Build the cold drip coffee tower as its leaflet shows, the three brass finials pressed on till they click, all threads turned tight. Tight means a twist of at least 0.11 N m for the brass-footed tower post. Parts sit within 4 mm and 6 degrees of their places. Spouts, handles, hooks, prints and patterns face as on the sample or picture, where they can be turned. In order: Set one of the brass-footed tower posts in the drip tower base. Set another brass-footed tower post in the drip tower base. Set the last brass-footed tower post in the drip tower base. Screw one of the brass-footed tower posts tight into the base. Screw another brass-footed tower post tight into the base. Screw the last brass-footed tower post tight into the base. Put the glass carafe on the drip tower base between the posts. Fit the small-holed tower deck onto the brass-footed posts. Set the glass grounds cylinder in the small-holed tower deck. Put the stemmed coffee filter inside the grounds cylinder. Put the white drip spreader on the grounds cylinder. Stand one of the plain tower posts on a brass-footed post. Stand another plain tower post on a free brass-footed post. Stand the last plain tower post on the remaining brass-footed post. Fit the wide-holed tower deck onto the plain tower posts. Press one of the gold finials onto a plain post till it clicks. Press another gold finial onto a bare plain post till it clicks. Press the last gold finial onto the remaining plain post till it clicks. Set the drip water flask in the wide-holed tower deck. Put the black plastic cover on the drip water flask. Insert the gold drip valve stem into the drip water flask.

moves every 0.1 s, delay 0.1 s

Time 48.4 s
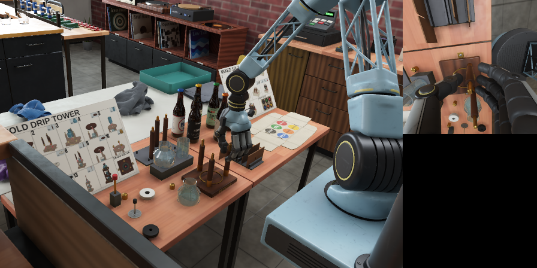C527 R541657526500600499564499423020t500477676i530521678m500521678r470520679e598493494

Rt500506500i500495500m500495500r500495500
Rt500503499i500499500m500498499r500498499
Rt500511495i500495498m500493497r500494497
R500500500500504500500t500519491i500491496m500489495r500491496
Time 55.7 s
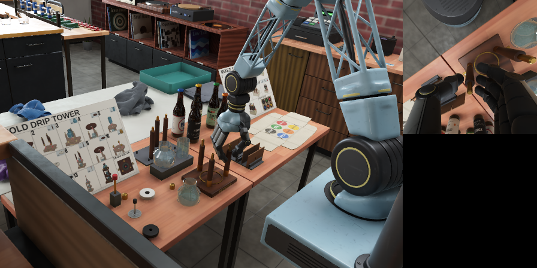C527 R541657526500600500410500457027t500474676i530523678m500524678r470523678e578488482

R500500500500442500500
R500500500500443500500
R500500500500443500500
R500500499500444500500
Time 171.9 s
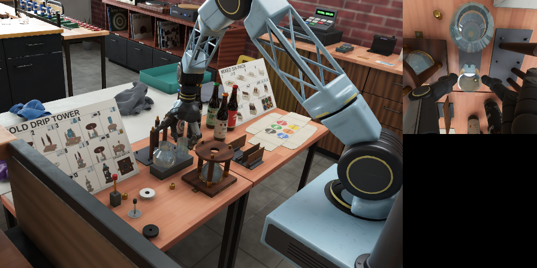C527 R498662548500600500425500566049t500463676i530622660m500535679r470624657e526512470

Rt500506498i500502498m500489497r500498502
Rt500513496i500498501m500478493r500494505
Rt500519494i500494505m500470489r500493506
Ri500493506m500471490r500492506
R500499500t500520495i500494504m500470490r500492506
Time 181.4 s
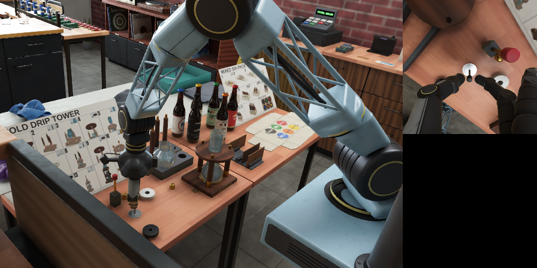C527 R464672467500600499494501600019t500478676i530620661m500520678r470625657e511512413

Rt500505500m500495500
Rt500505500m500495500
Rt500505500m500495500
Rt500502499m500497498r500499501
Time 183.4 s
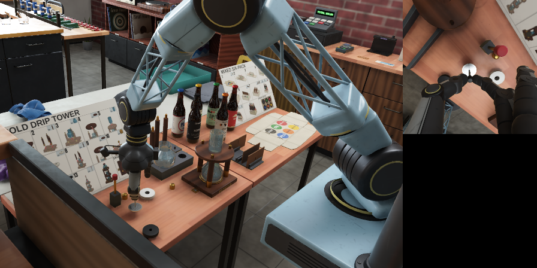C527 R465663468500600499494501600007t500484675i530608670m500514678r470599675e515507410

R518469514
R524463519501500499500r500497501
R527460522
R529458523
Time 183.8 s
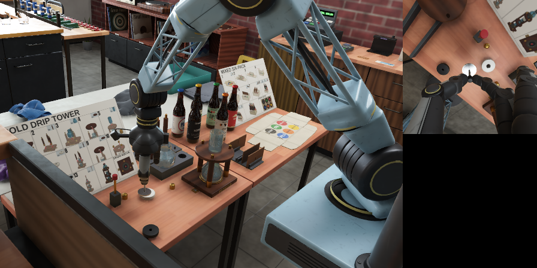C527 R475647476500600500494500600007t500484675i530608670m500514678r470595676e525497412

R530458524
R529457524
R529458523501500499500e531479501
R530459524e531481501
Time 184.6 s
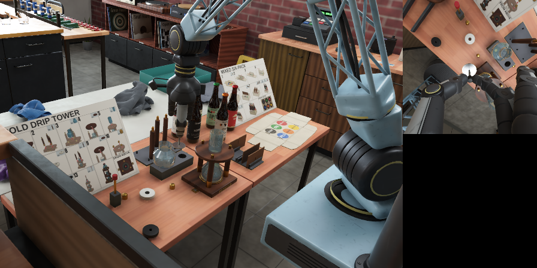C527 R498616496500600501494499600007t500484675i530608670m500514678r470595676e552479418

R538472531e525489509
R540479533e520491511
R542488534e514494513
R540496533501500500500e508497514
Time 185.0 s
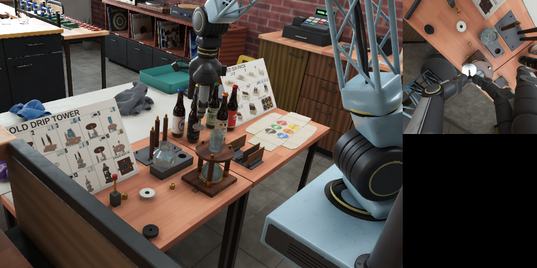C527 R514607510500600502494498600007t500484675i530608670m500514678r470595676e561476423

R537503530
R530508524
R520513516501500499500
R511512509
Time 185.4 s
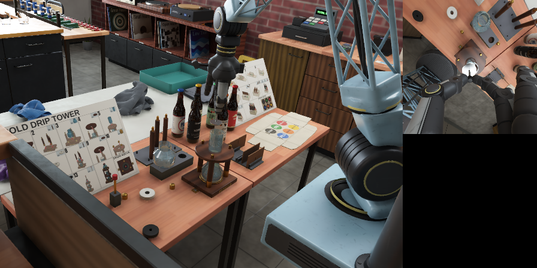C527 R526611521500600502494498600007t500484675i530608670m500514678r470595676e560476429

R504506503
hold
hold
hold
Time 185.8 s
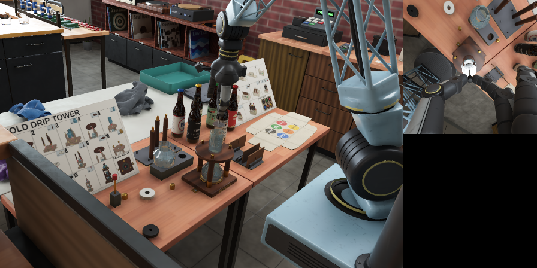C527 R527611521500600503494497600007t500484675i530608670m500514678r470595676e559477429

R503506500500500506500
R505512500500500511500
R507514500500501511500
R504514500501501507500
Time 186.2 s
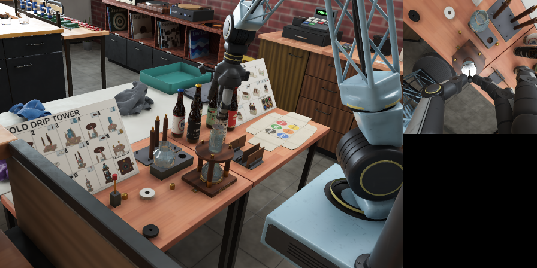C527 R528615521489599503495497600007t500484675i530608670m500514678r470595676e564475433

R501511500
R501509500500500501500
R501507500500500500500
R501507500500500498500
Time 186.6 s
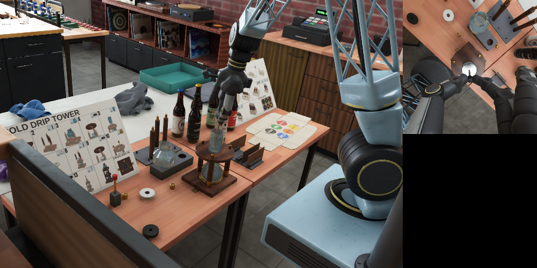C527 R529619521487599503495496600007t500484675i530608670m500514678r470595676e563476435

R498508500500500495500
R495510500500500492500
R494511499500500493500
R497511499501500495500
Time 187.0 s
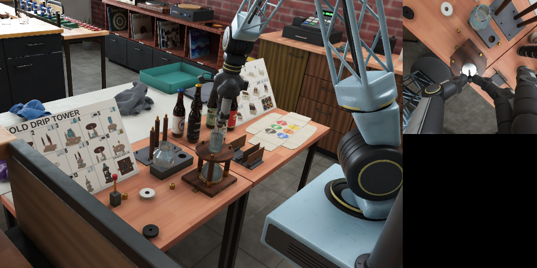C527 R527623521496600503495497600007t500484675i530608670m500514678r470595676e555479434

R499511500501500496500
R498512500500500496500
R497512500
R500510500t500506498m500488496
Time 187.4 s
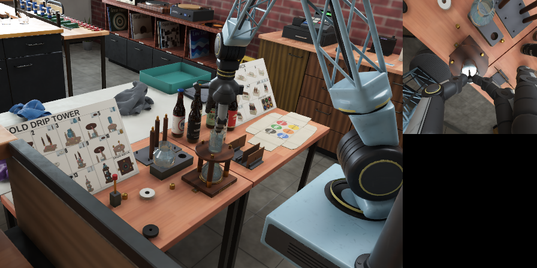C527 R527628521501600504495496600007t500484675i530608670m500514678r470595676e549482435

R501505500t500502499m500496498
Rt500499500m500501500
hold
Rt500499500
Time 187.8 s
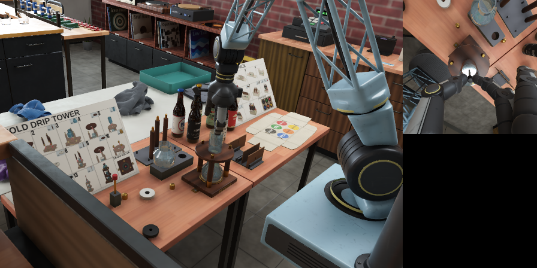C527 R527630521500600504494496600010t500483675i530608670m500516678r470595676e548483435

Rt500498500m500501500
Rt500497500m500502500
Rt500497500
Rt500497500
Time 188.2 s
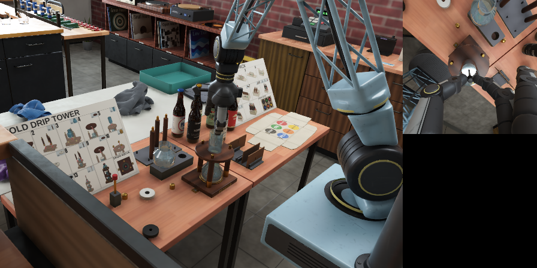C527 R527629521500600504494496600012t500482675i530608670m500517678r470595676e548483435

Rt500497500
Rt500497501m500502500
Rt500497501
Rt500497501m500502500
Rt500497501
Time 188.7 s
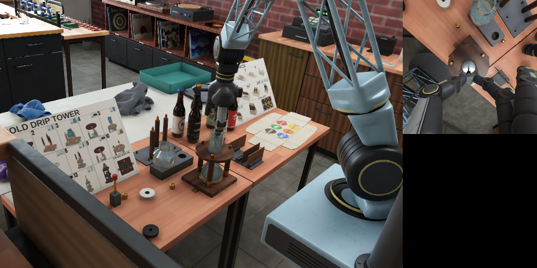C527 R527629521500600504494496600014t500481675i530608670m500518677r470595676e548483435

hold
R500499500t500497501
R500492500
R500483499500501500500t500497501e507495491
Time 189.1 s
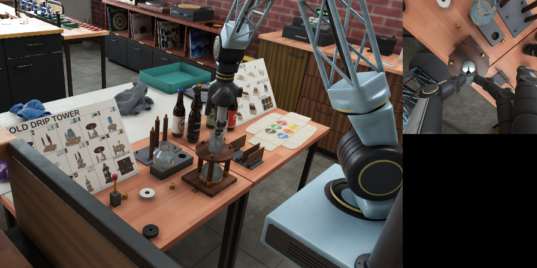C527 R527628521500600504495496600016t500479675i530608670m500519678r470595676e549482435

R496479497500505500500i500502499m500500501r500504498e505495486
R489481494500511500500t500501500i500509493r500515492
R477488490499515500500t500501500i500508494m500499500r500520488
R467494485499517500500t500499500m500502500r500519488
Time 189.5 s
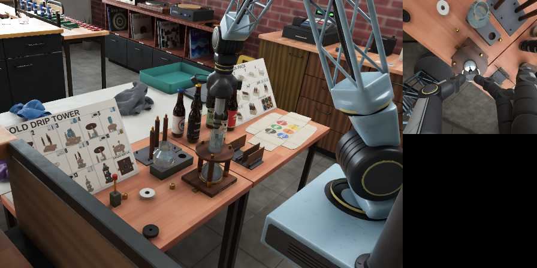C527 R522621519501600503508497600017t500479676i530611668m500519678r470607669e550481429

R459501480499518500500t500495500i500513490m500505500r500515489
R454507477499518500500t500491500m500509500
R453514477499518501500t500489500m500511500r500506495e468519481
R454521477499518501500t500488500m500512500r500504497
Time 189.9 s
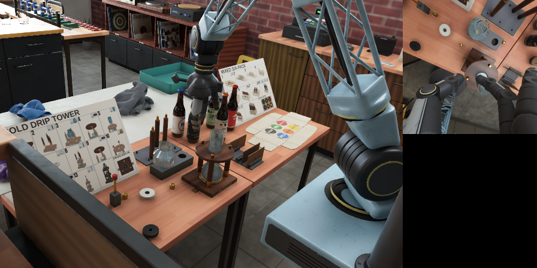C527 R502624508502600502537498593035t500470676i530622659m500529678r470623658e539487421

R456526478499518501500t500488500i500503497m500512500
R458529480499518501500t500488500m500511500
R460531481500518501500t500490500i500503497m500509500
R461533481500518501500t500493500i500504496
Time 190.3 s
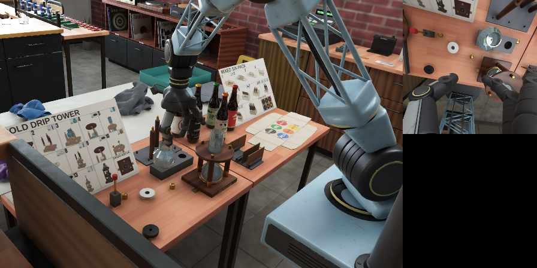C527 R486637499502600501560498580061t500457676i530622660m500541678r470625657e525498414

R463535481500518502500e468531488
R466539483499518502500
R472541486499518502500
R480542490500517501500i500503497
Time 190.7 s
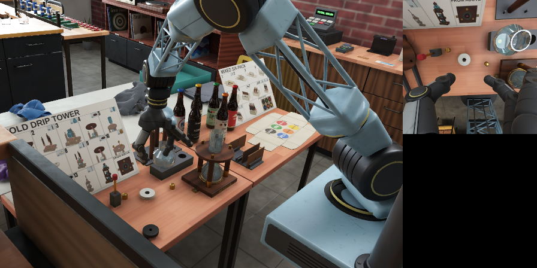C527 R474651493501600500577499564064t500455676i530622660m500543678r470625657e512511410

R489544495500512501500
R496544498500506501500e481526508
R501537501e486520509
R502526501i500503497e490514507
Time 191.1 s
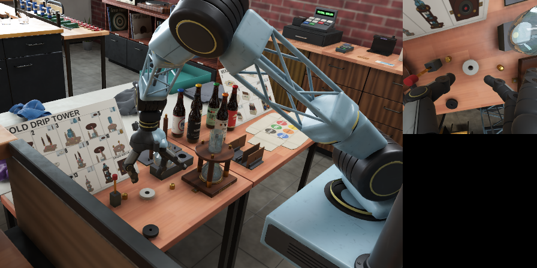C527 R471669491501600500584499555065t500455676i530621660m500543678r470625657e503522411

R501512500
R500504500
R500500500i500503497
hold
R501501500i500503497
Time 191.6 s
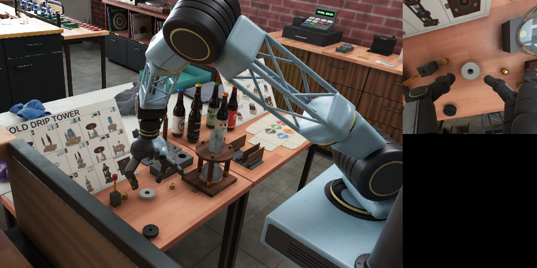C527 R471671491500600500583500555065t500455676i530619662m500543678r470625657e502524412

R501506501i500503497
R501512502i500503497
R501518502i500503497
R501520501t500502500i500507494m500498500
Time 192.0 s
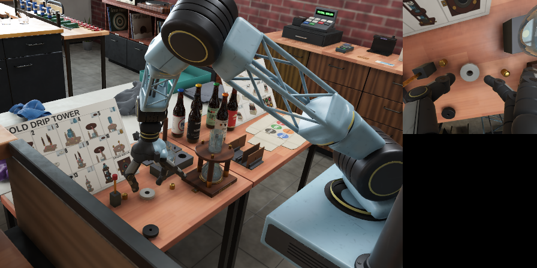C527 R471677492500600500583500555065t500455676i530617664m500543678r470625657e500526414

R501520500t500505500i500508493m500495500
R500516501m500495500
R500509500t500505500m500495500
Rt500505500m500494500
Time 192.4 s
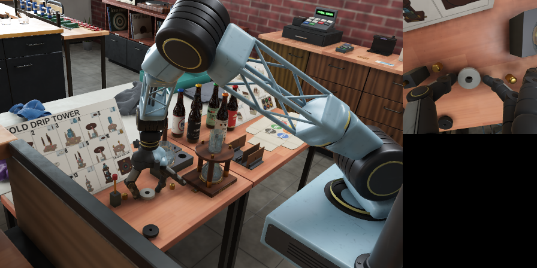C527 R471682492500600500583500555056t500459676i530621660m500538678r470625657e498530416

Rt500505500
Rt500505500m500494500
Rt500505500m500494500
Rt500504499i500502498m500492498r500499501
Rt500509497i500499501m500484495r500495504
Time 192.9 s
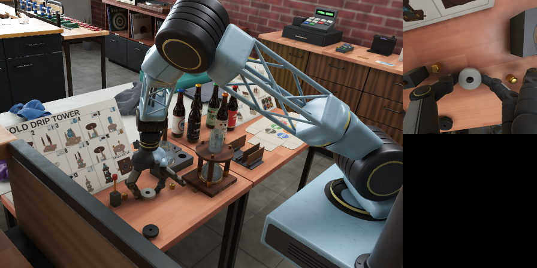C527 R471682492501600500583499555049t500463676i530621660m500535679r470625657e498530416

Rt500513496i500495504m500477493r500492507
R500497501i500492506m500479494r500493506
R500492501t500514497i500492506m500479494r500492506
R500485500i500492506r500491506
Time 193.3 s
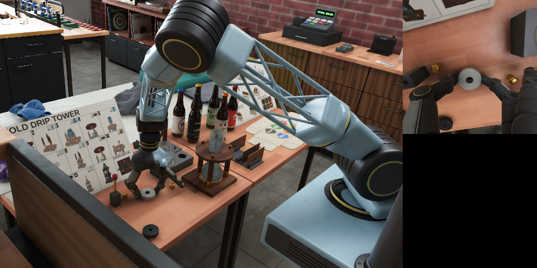C527 R471682492500600500583500555046t500464676i530615665m500533678r470617663e499529416

R500482499i500492505r500493505e505492493
R500487500i500495503r500492505
Rr500492505
Ri500496502
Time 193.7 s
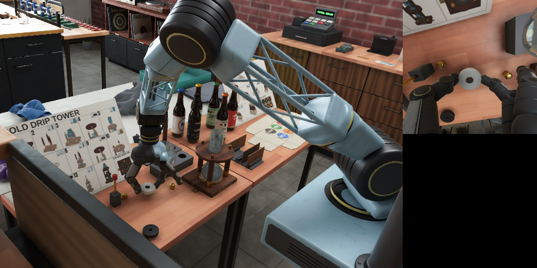C527 R471676492500600500583500555046t500464676i530606671m500533678r470607670e500526414

Ri500495503r500495503
R500498500i500494503r500496502
R500491500
R500480500
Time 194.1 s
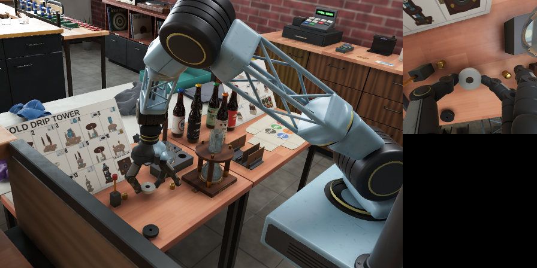C527 R471676492500600500583500555046t500464676i530601674m500533678r470601674e501526414

R501467500i500496501r500498501
R501456500
R501449500499499500500i500496502r500498501e519474487
R502446501499497500500e521474487
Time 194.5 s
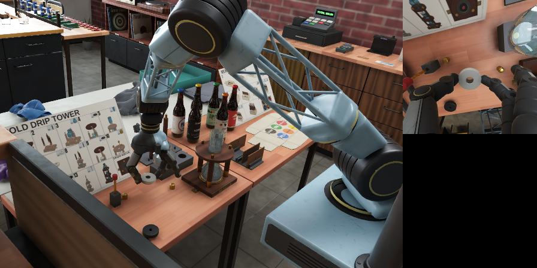C527 R471661492500600500583500555046t500464676i530596675m500533678r470599675e508516410

R508447504500494499500
R516449508500492499500
R526454513500491500500
R533459517500490500500
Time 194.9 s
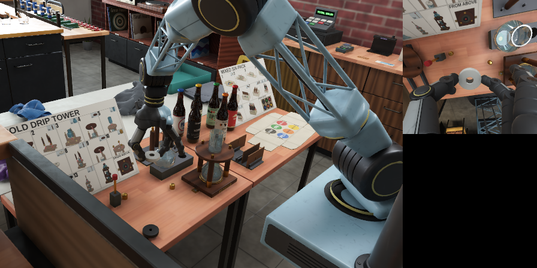C527 R477638495500600500577500564046t500464676i530595677m500533678r470598675e519503409

R539465520500490499500
R542469521499491499500e526477512
R544473522499491499500
R546476522500491499500
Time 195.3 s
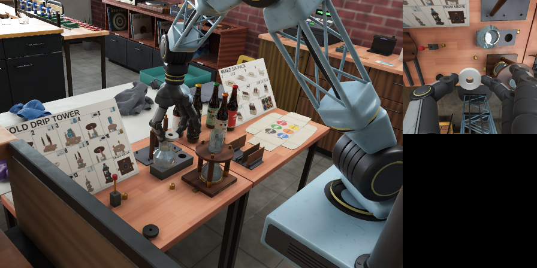C527 R491626503500600499569501572046t500464676i530595677m500533678r470598675e531492414

R547480523500490499500
R548484524500490499500
R548490524500491499500e521487517
R547495523500491499500e517491518
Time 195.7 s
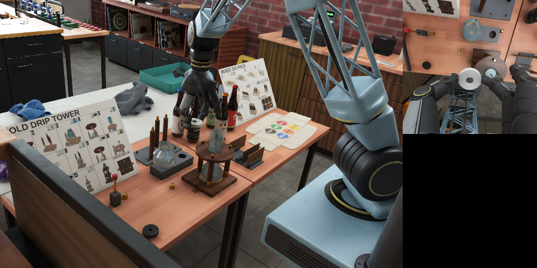C527 R513618514500600499557500582046t500464676i530595677m500533678r470598675e542485422

R540500520500490500500e513494518
R532504516500491500500e509496516
R520511509500494499500
R509514505501496499500
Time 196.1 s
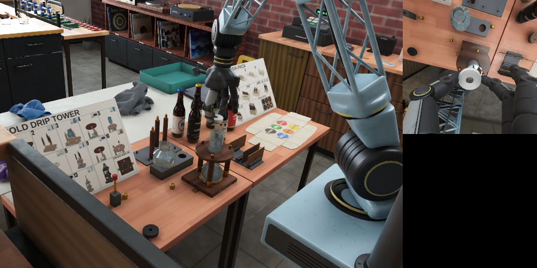C527 R526618521500600499547501588046t500464676i530595677m500533678r470598675e546483429

R502511502
hold
hold
R500500500
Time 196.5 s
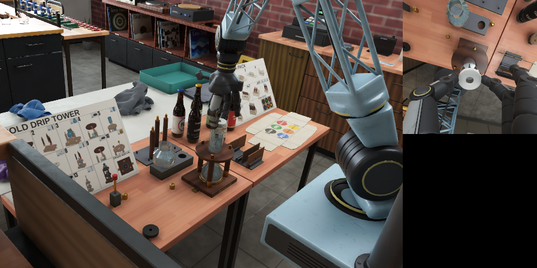C527 R527622521501600500545500589046t500464676i530595677m500533678r470598675e545484430

R500501500500500501500
R500506500503500505500
R500511499505500509500
R502513499505500509500
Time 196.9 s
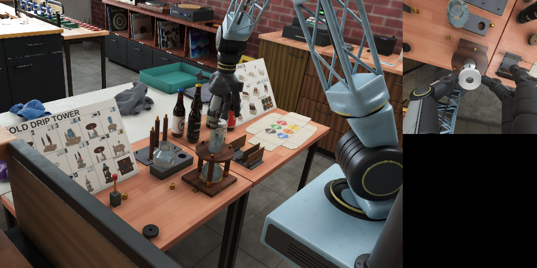C527 R527624521496600502545500590046t500464676i530595677m500533678r470598675e548482431

R501512500503500507500
R500510500
R500507500
R501505499
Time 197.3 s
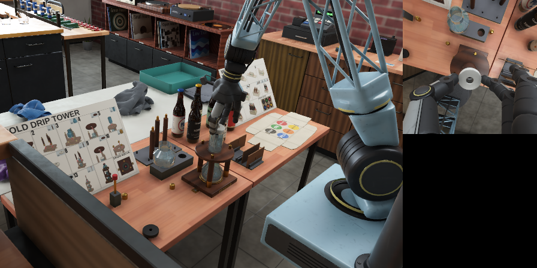C527 R527628521488599505545501589046t500464676i530595677m500533678r470598675e550481434

hold
R501502499
R501502499499500498500
R501502500498500496500
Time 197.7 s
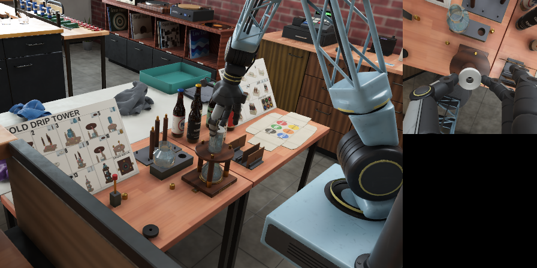C527 R527630521489599505545501589046t500464676i530595677m500533678r470598675e550482435

R500501500497500494500
R499501500497500494500
R498501501497500494500t500510498m500484496r500499500
R498502502497500495500t500504499m500494499
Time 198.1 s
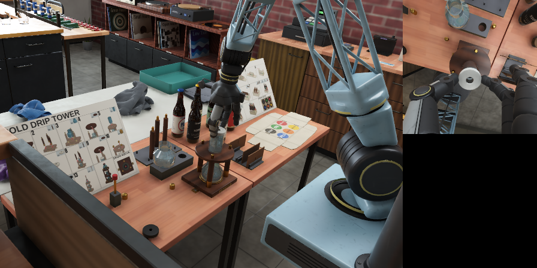C527 R527630521496600502545500589046t500464676i530595677m500533678r470598675e543485434

R499502501498500497500t500499500m500501500r500501500
R500501500r500501500
R500501500500500499500t500499500
Rt500499500m500501500
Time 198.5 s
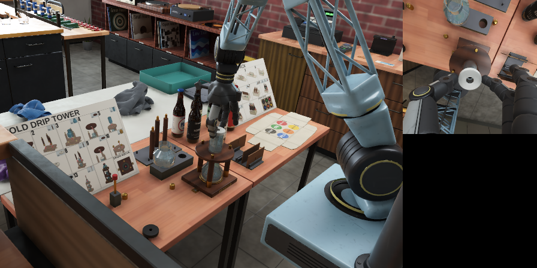C527 R527631521500600499545500589050t500463676i530595677m500536678r470598675e540487434

Rt500497500m500502500
Rt500493500i500510495m500506500r500509495
Ri500517491m500506500r500515491
Rt500496500i500521487m500504500r500519487
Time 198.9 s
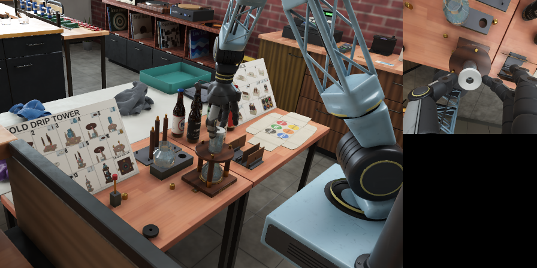C527 R527631521501600499545500589057t500459676i530600674m500539678r470602673e540487434

R500498500i500518487r500517488
R498494501500498500500i500512491r500512491
R495490503500495500500i500508493r500507494
R487494507500489500500i500505496r500503497
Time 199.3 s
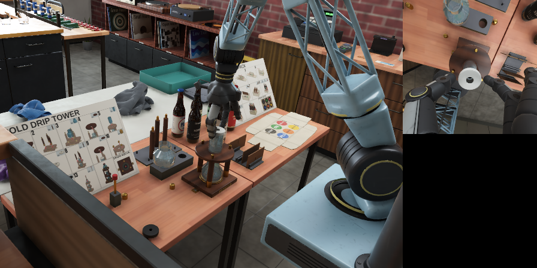C527 R526629522501600500542500591062t500456676i530623659m500541678r470623659e541487434

R478500512500483500500r500502498
R469505517500481500500i500504496e486512514
R463506520500480501500t500502500i500502498m500498500e482516516
R459507521500480501500t500505500m500495500
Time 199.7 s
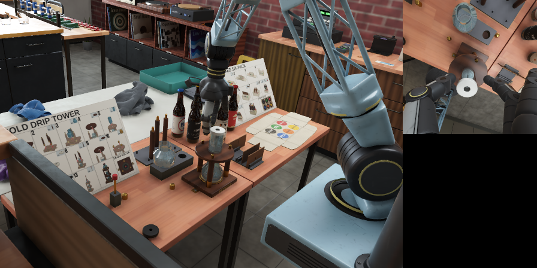C527 R516629527501600500521500598062t500456676i530623658m500541678r470622660e536491438

R457507523500480500500t500508500m500492500
R457506523500481500500t500511500m500490500
R457506523500481501500t500503499i500502498m500495499
R457507523500481501500t500512497i500499500m500482495r500499500
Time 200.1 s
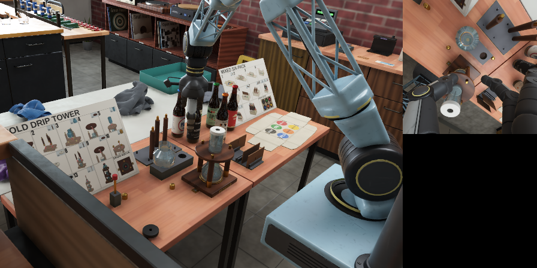C527 R498632535502600499493501600045t500465676i530622659m500533678r470622659e528499446

R457508523500480501500t500502500i500503498m500499500r500503497
R456509522500480501500t500503501m500500502e483524520
R458509522501480501500t500505499i500504496m500493499r500504496e483525520
R462511521501481501500t500516495i500498501m500475491r500499500e486524520
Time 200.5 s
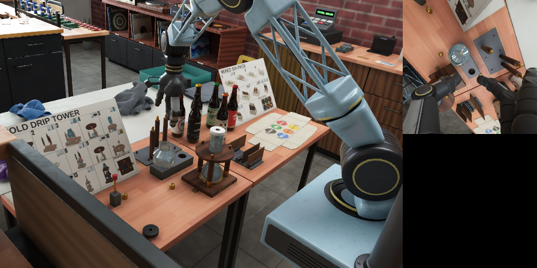C527 R478636545502600499461502592034t500470675i530622659m500526677r470620661e520510455

R467512518500481501500t500499500i500502498m500501500r500504496e490522520
R476513513500481501500t500496502m500511503r500505496e494518517
R485512509501482502500i500505496m500516505r500506495e497511513
R493508504501488501500i500505496m500507502r500505496e500504507
